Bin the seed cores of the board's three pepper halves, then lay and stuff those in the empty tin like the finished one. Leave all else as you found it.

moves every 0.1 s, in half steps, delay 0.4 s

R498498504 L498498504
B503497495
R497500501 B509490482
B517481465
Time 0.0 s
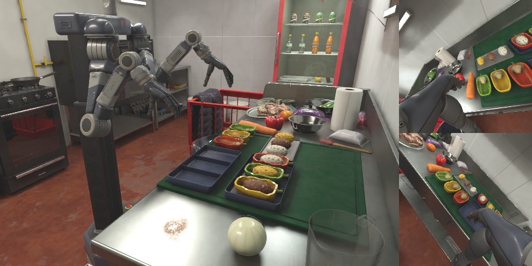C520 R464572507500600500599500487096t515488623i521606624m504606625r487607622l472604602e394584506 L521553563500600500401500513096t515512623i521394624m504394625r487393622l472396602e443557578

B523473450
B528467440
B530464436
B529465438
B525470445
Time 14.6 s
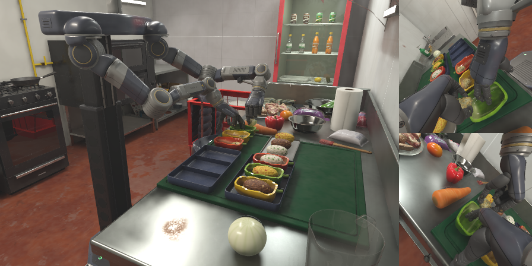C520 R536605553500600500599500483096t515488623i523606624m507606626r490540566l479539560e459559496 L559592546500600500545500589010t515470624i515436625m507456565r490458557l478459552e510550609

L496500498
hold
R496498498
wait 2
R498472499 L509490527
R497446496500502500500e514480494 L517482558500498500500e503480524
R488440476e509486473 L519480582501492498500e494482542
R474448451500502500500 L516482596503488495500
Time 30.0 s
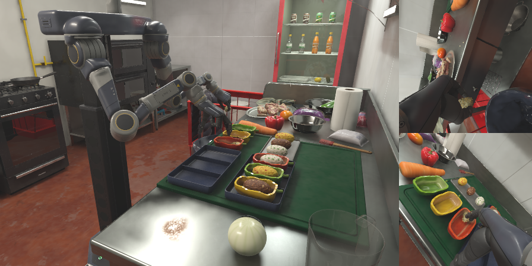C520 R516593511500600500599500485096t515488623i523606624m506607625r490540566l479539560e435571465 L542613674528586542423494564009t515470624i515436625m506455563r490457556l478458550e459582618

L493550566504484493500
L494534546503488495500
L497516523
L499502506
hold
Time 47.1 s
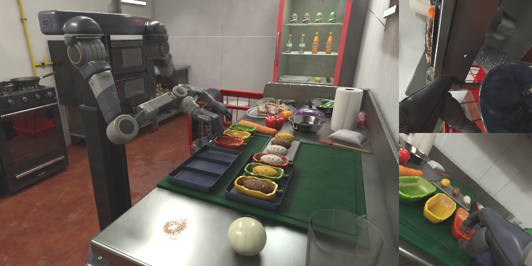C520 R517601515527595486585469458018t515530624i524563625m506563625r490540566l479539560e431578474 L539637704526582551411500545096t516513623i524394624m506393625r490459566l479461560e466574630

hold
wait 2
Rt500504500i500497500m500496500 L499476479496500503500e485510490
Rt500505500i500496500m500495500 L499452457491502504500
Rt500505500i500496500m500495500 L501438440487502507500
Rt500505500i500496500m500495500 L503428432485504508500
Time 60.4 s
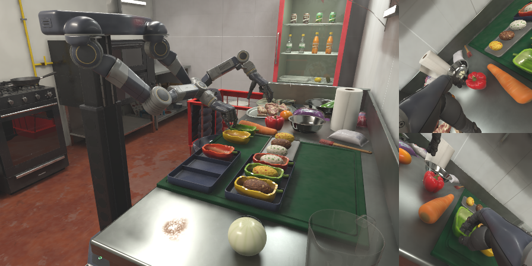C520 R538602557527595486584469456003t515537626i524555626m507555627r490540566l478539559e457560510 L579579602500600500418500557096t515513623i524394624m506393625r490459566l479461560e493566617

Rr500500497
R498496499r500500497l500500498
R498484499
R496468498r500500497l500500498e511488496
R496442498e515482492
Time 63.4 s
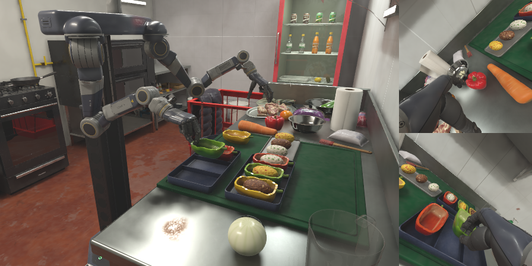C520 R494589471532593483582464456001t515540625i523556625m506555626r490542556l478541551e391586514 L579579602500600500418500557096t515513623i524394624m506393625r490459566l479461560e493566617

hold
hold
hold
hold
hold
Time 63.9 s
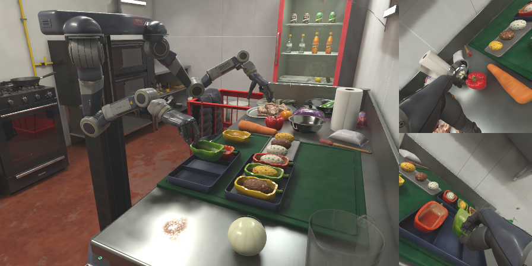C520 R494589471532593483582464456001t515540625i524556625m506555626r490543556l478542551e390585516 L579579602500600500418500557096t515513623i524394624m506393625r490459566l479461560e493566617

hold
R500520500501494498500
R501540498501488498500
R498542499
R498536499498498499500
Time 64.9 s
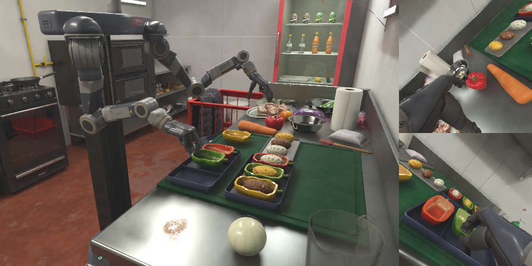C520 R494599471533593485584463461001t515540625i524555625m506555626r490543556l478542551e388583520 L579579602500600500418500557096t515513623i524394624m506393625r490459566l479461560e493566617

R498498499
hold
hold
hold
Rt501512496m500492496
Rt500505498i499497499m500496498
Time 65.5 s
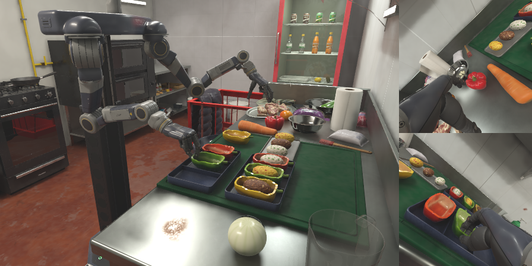C520 R494601471533593484584463461001t515540625i524555625m506555626r490543556l478542551e387583521 L579579602500600500418500557096t515513623i524394624m506393625r490459566l479461560e493566617

Rt500499500i500501500m500501500
Rt500499500i500502500m499502500
Rt500498500i500503500m500503500
Rt500497500i500504500m500504500
Rt500494500i500505500m500505500r500499502l500499501
Ri500502500m500503499r500498506l501498505
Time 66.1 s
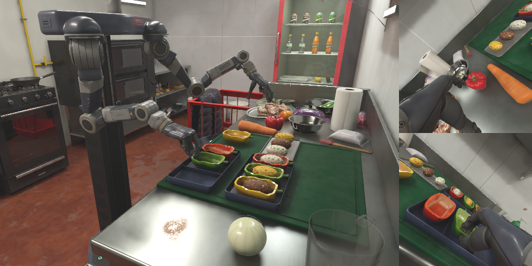C520 R494601471533593484584463461003t515538625i524556626m506556626r490543556l478542551e387583521 L579579602500600500418500557096t515513623i524394624m506393625r490459566l479461560e493566617

Rt500497500r500499505l500499503
Rr500499503l501499505
Rr500500502l501499504
R498498499r500500502
R499498497r500500502l500500502
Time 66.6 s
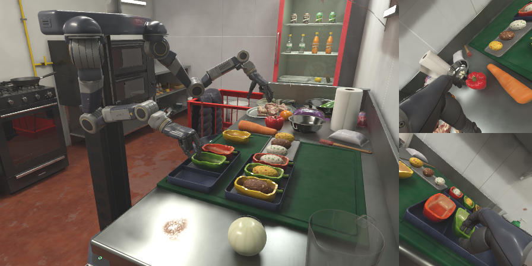C520 R495601471534593484584463461014t515532625i524562625m506562626r490542558l478541553e387583521 L579579602500600500418500557096t515513623i524394624m506393625r490459566l479461560e493566617

R499490497r500500502l500500501
R496478500r500500502
R492460503r500500502
R490444506
R504450531r500499501e513510475
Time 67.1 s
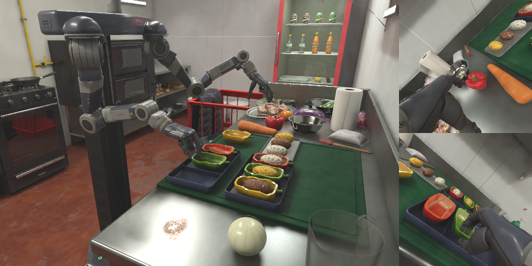C520 R495601471533593484584463461015t515532625i524561625m506562625r490541563l479539558e388583521 L579579602500600500418500557096t515513623i524394624m506393625r490459566l479461560e493566617

R523470565502502501500e516512463
R529486571501502503500l500500501e516514450
R525496557e520514429
R520500548502500501500
R517502547502502501500e551504338
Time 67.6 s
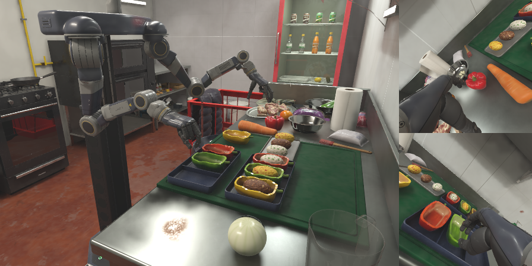C520 R495590474533593485584463461015t515532625i524561625m506562625r490541566l479539559e389585517 L579579602500600500418500557096t515513623i524394624m506393625r490459566l479461560e493566617

R518504548e579486340
R528500559502500501500e596476394
R532498566504502502500e601474446
R536498579e607472478
R539500591502502501500e611468503
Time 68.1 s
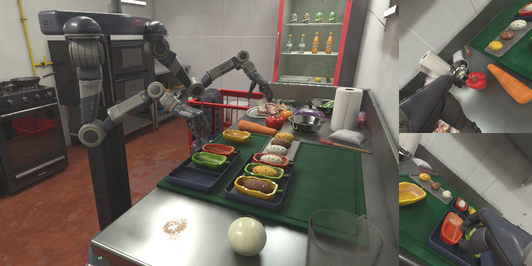C520 R502589490531594484584465459015t515532625i524561625m506562625r490540566l479539560e397588490 L579579602500600500418500557096t515513623i524394624m506393625r490459566l479461560e493566617

R541500595502502501500e609464524
R541500595502502501500e599464539
R540500594e588462552
R539502591501500503500
R534508571504500502500
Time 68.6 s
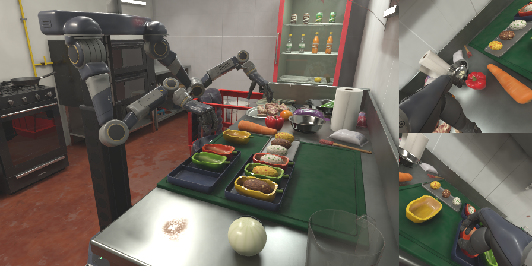C520 R512589510530594484584466457015t515532625i524561625m506562625r490540566l479539560e425580475 L579579602500600500418500557096t515513623i524394624m506393625r490459566l479461560e493566617

R525514548
R511512523500500500500
R500504504500500500500
hold
R496498498
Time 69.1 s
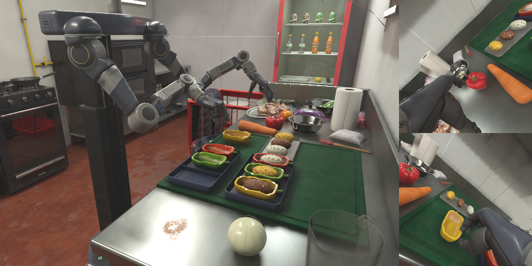C520 R524590535528595485583468455015t515532625i524561625m506562625r490540566l479539560e448570489 L579579602500600500418500557096t515513623i524394624m506393625r490459566l479461560e493566617

hold
hold
hold
hold
hold
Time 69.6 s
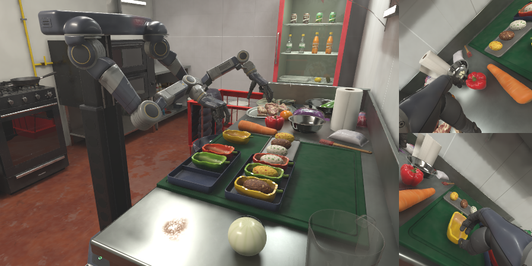C520 R526592538527595485583469455015t515532625i524561625m506562625r490540566l479539560e449569491 L579579602500600500418500557096t515513623i524394624m506393625r490459566l479461560e493566617

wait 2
R502518496i500501500
R508536493t500499500i500502500m500502500
R508538493
R505530494
R503522495
R502516496
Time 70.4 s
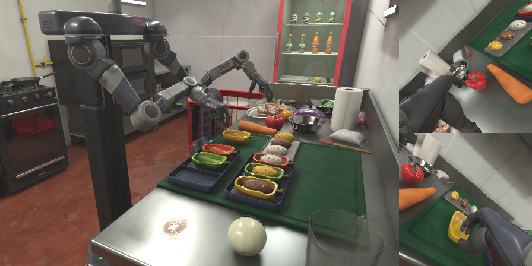C520 R526595537527595485584469455015t515532625i524561625m506562625r490540566l479539560e449570491 L579579602500600500418500557096t515513623i524394624m506393625r490459566l479461560e493566617

hold
R498500499
hold
hold
hold
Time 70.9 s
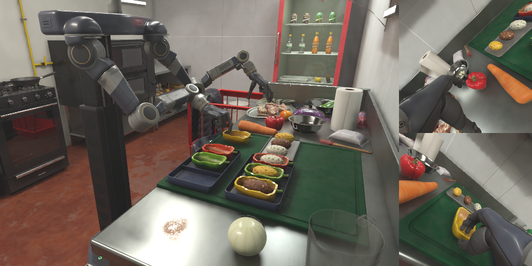C520 R528602536527595485584469455018t514531625i524563625m506564625r490540566l479539560e447571491 L579579602500600500418500557096t515513623i524394624m506393625r490459566l479461560e493566617

hold
Rt501505500i500497500m500497500 Lt500494501i500505501m500503500
Rt501507500i500495500m500495500 Li500506501m500506500
Rt500507500i500494500m500495500 Lm500506500
Rt500507500i500494500m500495500
Rt500507499i500494500m500495500
Rt500503499i499499500m500495500
Rt500505498i499497499m500499499
Rt501511497i499495498m500497498r500500499l500500498
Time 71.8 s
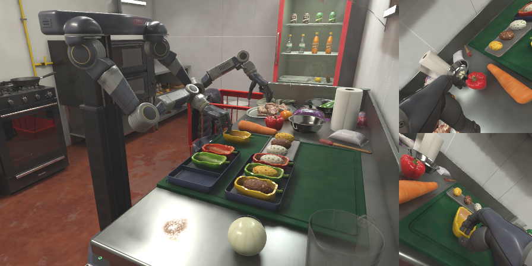C520 R528602536527595485584469455008t515536625i524558626m506559626r490540566l479539560e447571491 L579579602500600500418500557092t516507624i524400625m506399625r490459566l479461560e493566617

Rt501516495i499493497m500495497r500500497
Rt502516495i498492497m500494497l501500497
Rr500500497
Rr500500497l501501498
Rm499493496r500500497l501500498
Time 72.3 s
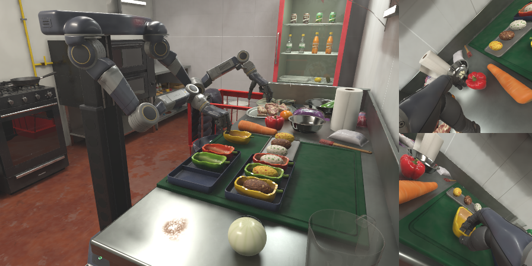C520 R529602536527595485584469455003t515539625i524556626m506557626r490540566l478539559e447571491 L579579602500600500418500557091t516507624i524400625m506400625r490459566l479461560e493566617

R498488499r500500497l500500498
R498474499
R496448498m500493497r500501497l500500498e518484496
R494424495e523478494
R481428470l500501498e503494477
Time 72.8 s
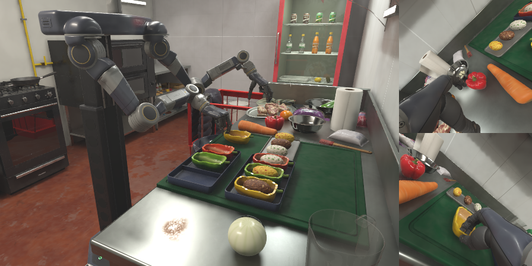C520 R528602536527595485584469455001t515540625i524556626m506557625r490540561l479540555e447571491 L579579602500600500418500557091t516507624i524400625m506400625r490459566l479461560e493566617

R465452437e473516455 L497498496
R454476414499500497500t502514495r499501499l500501499e449530442 L501500476500498500500
R450492405e431536442 L506504449500496500500
R451500403498500499500e420538450 L510508427501494498500
R451502406r500501499l500501499e412536462 L516512412501492498500
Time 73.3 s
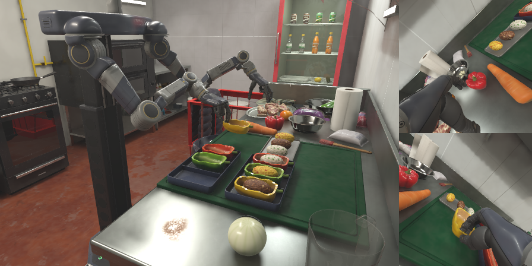C520 R526587531527595485584469455001t515541625i524556626m507557626r491541557l479540552e449569488 L579579602500600500418500557091t516507624i524400625m506400625r490459566l479461560e493566617

R451500408498500499500e401534474 L517514405500492500500
R449500407e392534492 L515514404500492500500
R449500407499500497500e385534518 L515512404500492500500
R450500405e381534572 L515510404500492500500
R450500405498500499500e392528629 L515512404499492497500
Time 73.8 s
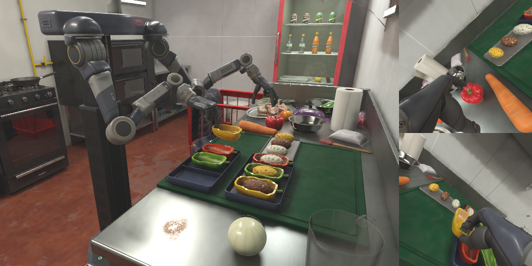C520 R513585505529595485583468455001t515541625i524556626m507557626r490542556l478542551e429579474 L583582584500600500415500552091t516507624i524400625m506400625r490459566l479461560e495568611

R451498406496500498500 L517512405499494497500
R451498406497502496500 L517512405500494500500
R450500405 L518514404500492500500
R448502404496500498500 L518514404499492497500
R450502405 L517512405499492497500
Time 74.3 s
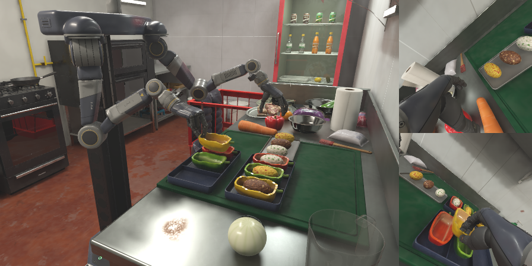C520 R499585480530594485583466456001t515541625i524556626m507557626r490542556l478542551e397588490 L587586557500600500411500546091t516507624i524400625m506400625r490459566l479461560e499566600

R459512425 L511508420500494500500
R471524452498500499500 L508506441500496500500
R484520478 L505502469
R494506495
hold
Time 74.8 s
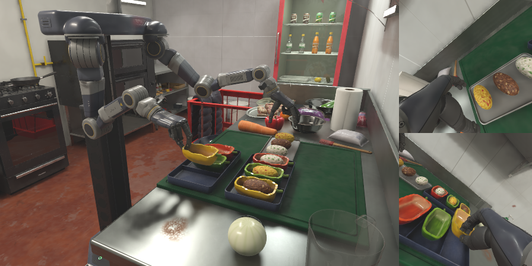C520 R486586454532593483582464456001t515541625i524556626m507557626r490542556l478542551e393586512 L593590530500600500408500539091t516507624i524400625m506400625r490459566l479461560e506559585

L496498503
Rt502513495m499492496r500501500
hold
hold
R499500502
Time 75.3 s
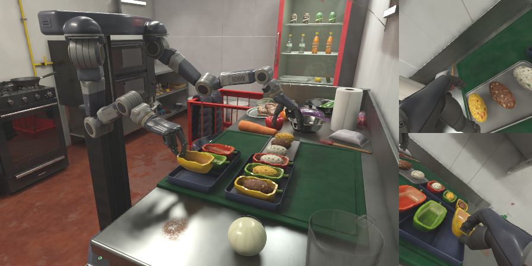C520 R484589449532593483582464456001t515541625i524556626m507557626r490542556l478542551e394586514 L594590525500600500408500538091t516507624i524400625m506400625r490459566l479461560e508556580

hold
L497500501
hold
hold
R496522503 L497522501500498500500
